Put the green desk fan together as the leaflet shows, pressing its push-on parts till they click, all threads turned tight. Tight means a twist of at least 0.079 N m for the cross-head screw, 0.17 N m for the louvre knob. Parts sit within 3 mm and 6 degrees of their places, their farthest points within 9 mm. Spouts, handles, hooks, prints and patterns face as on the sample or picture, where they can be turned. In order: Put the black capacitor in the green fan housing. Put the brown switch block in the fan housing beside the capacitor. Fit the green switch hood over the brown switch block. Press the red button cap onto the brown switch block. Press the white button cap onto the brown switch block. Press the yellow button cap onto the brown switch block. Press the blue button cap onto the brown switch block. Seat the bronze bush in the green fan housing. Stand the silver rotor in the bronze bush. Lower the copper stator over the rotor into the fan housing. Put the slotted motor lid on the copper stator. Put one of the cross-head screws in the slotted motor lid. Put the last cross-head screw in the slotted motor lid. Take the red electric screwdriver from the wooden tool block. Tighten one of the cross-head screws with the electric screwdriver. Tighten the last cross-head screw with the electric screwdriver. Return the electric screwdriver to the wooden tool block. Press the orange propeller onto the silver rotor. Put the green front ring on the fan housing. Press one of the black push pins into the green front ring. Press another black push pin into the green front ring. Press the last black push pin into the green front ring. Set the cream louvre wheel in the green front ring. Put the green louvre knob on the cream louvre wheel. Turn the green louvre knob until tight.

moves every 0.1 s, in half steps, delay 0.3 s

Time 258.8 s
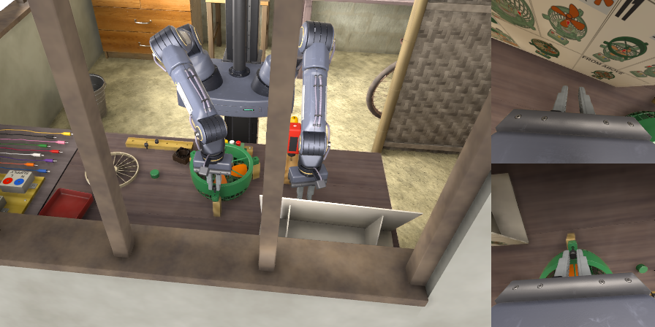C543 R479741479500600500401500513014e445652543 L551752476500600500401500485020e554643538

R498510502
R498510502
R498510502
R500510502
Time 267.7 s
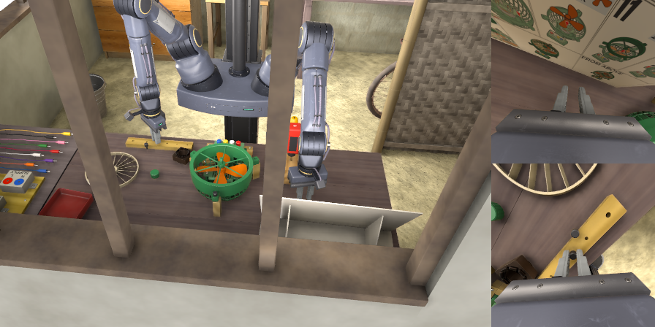C543 R418765564500600500437500578014e418629566 L550752476500600500401500485020e554643537

R538446486
R564456472500498500500
R586464461
R597468457500498498500
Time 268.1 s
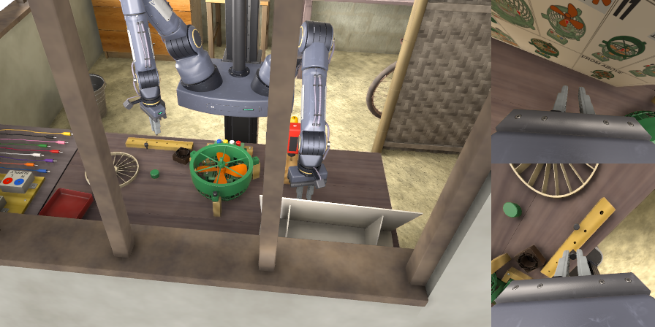C543 R421752563500600500437500578014e413619584 L550751476500600500401500485020e554643537

R598470459500498498500
R596472459
R598470459500498500500
R598470459
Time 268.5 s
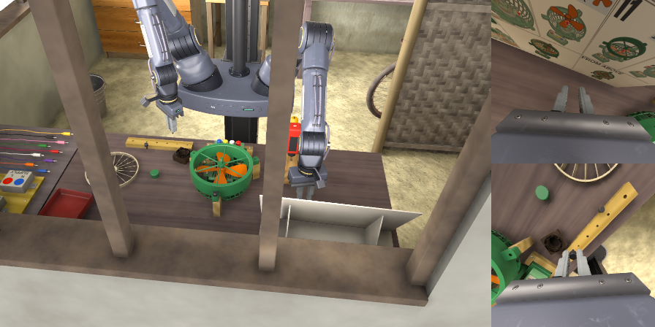C543 R439744555500600500436500577014e420615586 L550752476500600500401500485020e554643537

R596472459500498498500e535508472
R593472458e535510470
R595470457500498498500e542510469
R598470459e549512469
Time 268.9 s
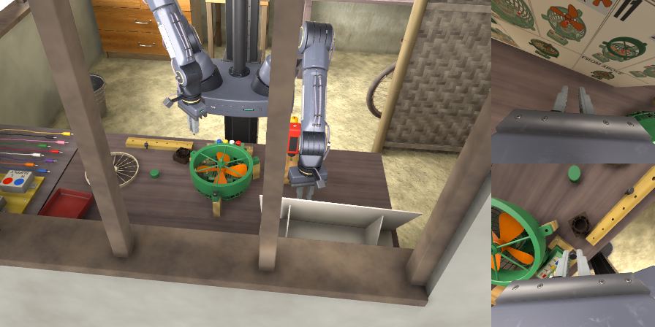C543 R460737546499600500435499576014e430615581 L550752476500600500401500485020e554643537

R598470459498498500500e551514471
R595470457498498500500
R595470457500498498500
R592474460500498498500
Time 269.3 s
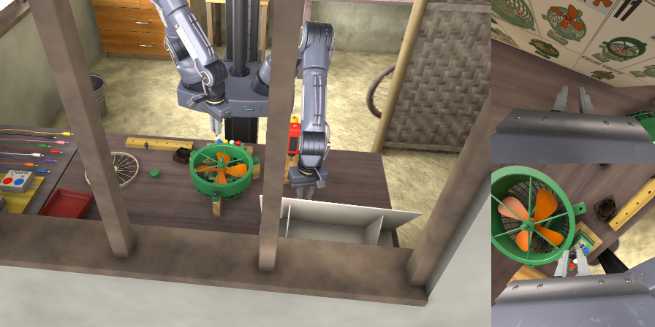C543 R481731536500600500434500575014e439617575 L550752476500600500401500485020e554643537

R592480460
R577504467498498500500
R554532476
R532558485
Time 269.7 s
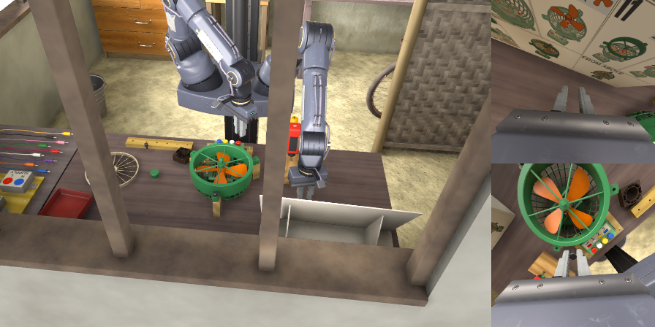C543 R502725527500600500433500574014e451621569 L550752476500600500401500485020e554643537

R513572495500498498500
R502560500
R496538501
R497516503
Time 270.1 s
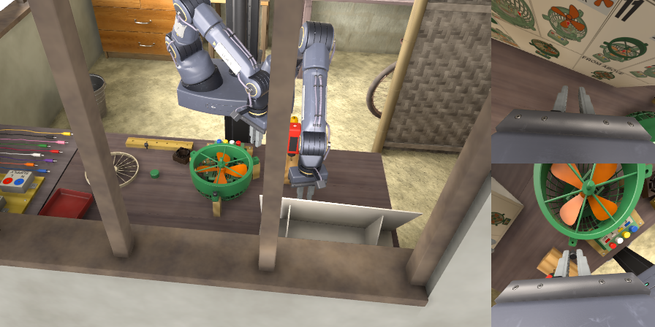C543 R513734522500600500433500574014e462629562 L551752476500600500401500485020e554643537

R499504504
hold
hold
hold
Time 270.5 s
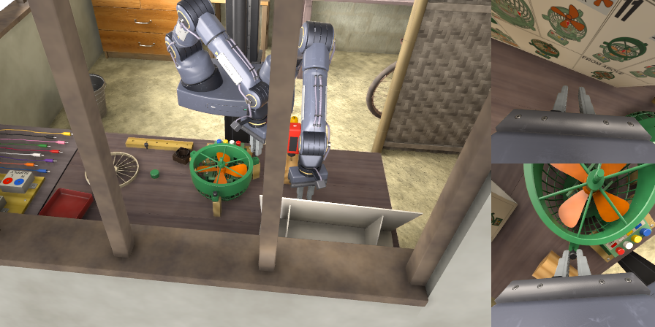C543 R513742521500600500432500573014e465633559 L550752476500600500401500485020e554643538

hold
hold
R497498503
hold
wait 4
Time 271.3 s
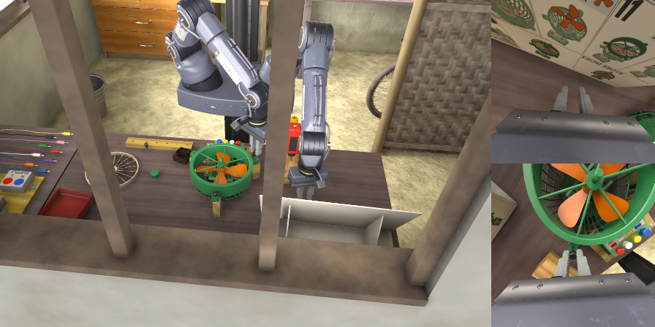C543 R513742522500600500432500573014e465633559 L550752476500600500401500485020e554643537

hold
R498500502
R498504502
R498508502
R498508502
R498508500
R498510500
R498510502
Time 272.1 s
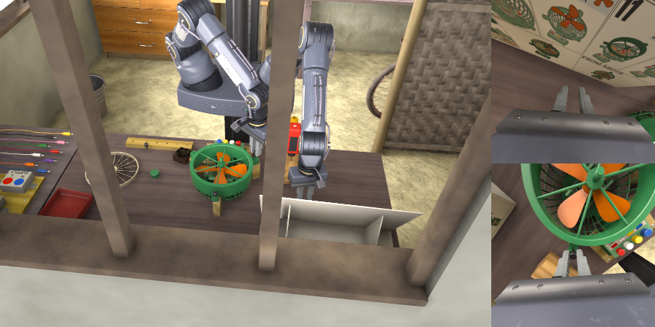C543 R513743522500600500432500573014e465633559 L550752476500600500401500485020e554643537

R498510502
R498512502
R498512502
R500512502
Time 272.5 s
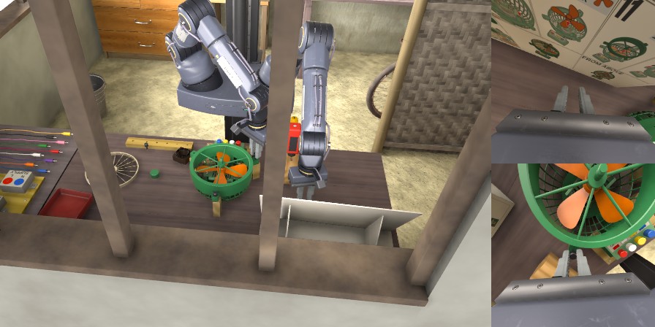C543 R513745522500600500432500573014e466634558 L550752476500600500401500485020e554643537

R500514502e498512490
R498514502
R498518502
R498520502
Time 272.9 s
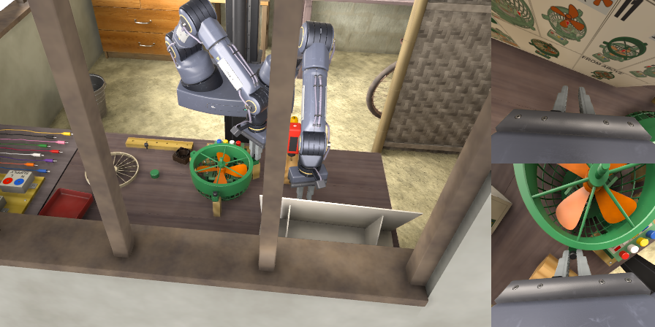C543 R513747522500600500432500573014e467635557 L550752476500600500401500485020e554643537

R498520502
R498518502
hold
hold
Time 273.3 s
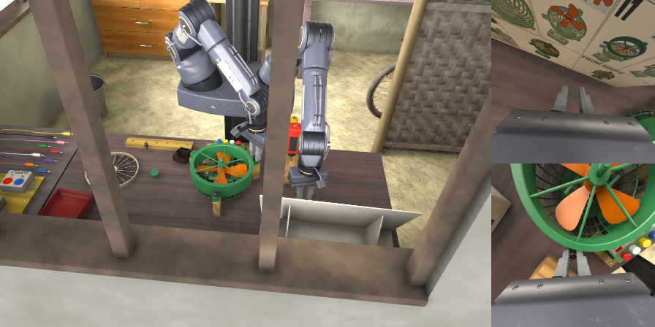C543 R513748522500600500432500573014e467636556 L550752476500600500401500485020e554643537

R498508502
R497500503500500500511
R498500502
hold
hold
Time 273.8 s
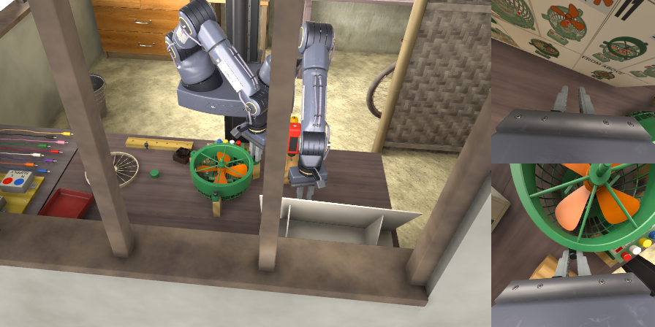C543 R513749522500600500432500573014e467637556 L550752476500600500401500485020e554644537

R498496502
R498488502
R498478502
R498466502
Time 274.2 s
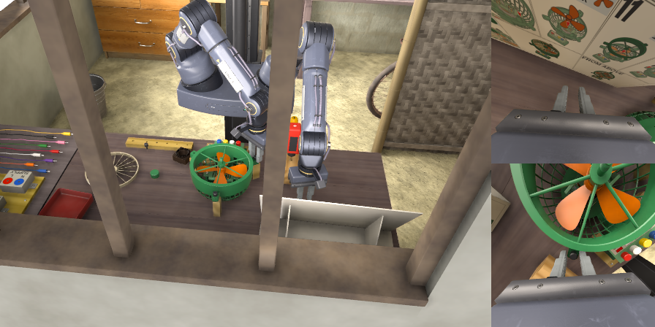C543 R513749522500600500432500573025e467636556 L551752476500600500401500485020e554643538

R497458503
R485452507500498500500
R466452513500494500509
R439462523500488500500
